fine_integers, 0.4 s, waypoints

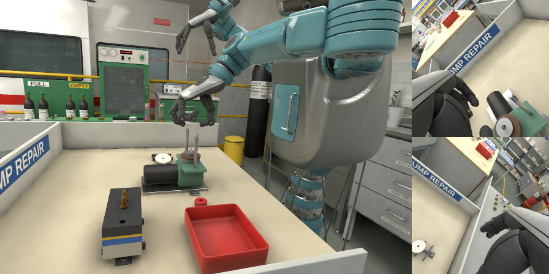R 464 -33 369, 0 0 -100, 100 0 0, 96, tips 15 -12 123, 21 106 124, 4 106 125. L 486 225 155, 0 0 -100, -99 -16 0, 22, tips 16 -22 106, 17 -73 107, 6 -43 75. Base. Camera 535 834 284, -13 -96 -24, -99 12 6
46436,-3260,36858,-22209,-22203,4,9600,1503,-1200,12308,2121,10562,12425,404,10632,12533,48624,22537,15494,-23890,20374,-13,2162,1620,-2150,10636,1663,-7288,10731,613,-4337,7461,0,0,0

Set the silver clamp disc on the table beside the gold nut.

46432,-3282,36862,-22213,-22203,6,9600,1500,-1198,12308,2123,10561,12426,403,10631,12534,48610,22703,7965,-23893,20357,-1,2272,1623,-2044,10638,1667,-7295,10724,609,-4395,7400,-8,-6,-3
